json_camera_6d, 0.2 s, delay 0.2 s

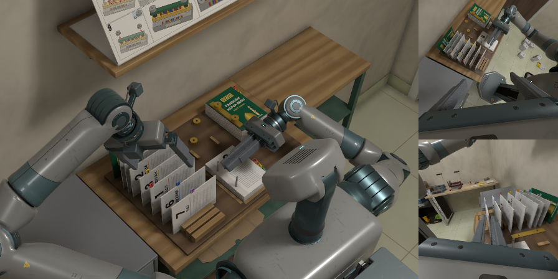R 54 72 1779, -75 64 -20, -54 -41 73, 13. L -110 52 1422, 32 42 85, 94 -6 -33, 128. Base. Camera 1512, 5 -67 -74
{"right": {"position": [0.054, 0.072, 1.779], "rotation": [-0.387, -0.654, -0.650, -0.543, -0.408, 0.734], "gripper": 0.013}, "left": {"position": [-0.110, 0.052, 1.422], "rotation": [0.090, -0.908, 0.410, 0.942, -0.056, -0.331], "gripper": 0.128}, "base": [0.000, 0.000, 0.000]}

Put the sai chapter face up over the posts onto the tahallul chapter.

{"right": {"position": [0.035, 0.085, 1.778], "rotation": [-0.365, -0.369, -0.855, -0.697, -0.500, 0.514], "gripper": 0.013}, "left": {"position": [-0.110, 0.052, 1.421], "rotation": [0.090, -0.908, 0.410, 0.941, -0.057, -0.332], "gripper": 0.128}, "base": [0.000, 0.000, 0.000]}
